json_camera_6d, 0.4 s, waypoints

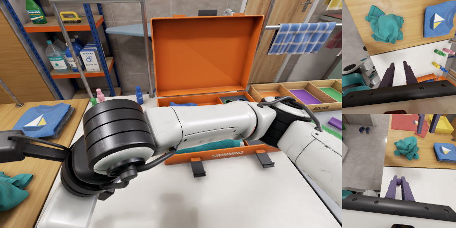R -212 174 296, -62 58 53, 0 -67 74, 15. L -379 70 288, 25 60 76, -11 -76 64, 31. Base. Head -5 42. Camera 1267, 0 -74 -67
{"right": {"position": [-0.212, 0.174, 0.296], "rotation": [-0.786, -0.458, -0.416, -0.003, -0.670, 0.742], "gripper": 0.015}, "left": {"position": [-0.379, 0.070, 0.288], "rotation": [-0.963, 0.239, 0.122, -0.109, -0.763, 0.637], "gripper": 0.031}, "base": [0.000, 0.000, 0.000], "head": [-0.088, 0.734]}

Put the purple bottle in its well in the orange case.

{"right": {"position": [-0.091, 0.088, 0.338], "rotation": [-0.788, -0.465, -0.404, 0.016, -0.671, 0.742], "gripper": 0.012}, "left": {"position": [-0.379, 0.070, 0.288], "rotation": [-0.963, 0.239, 0.121, -0.109, -0.763, 0.637], "gripper": 0.031}, "base": [0.000, 0.000, 0.000], "head": [-0.087, 0.734]}
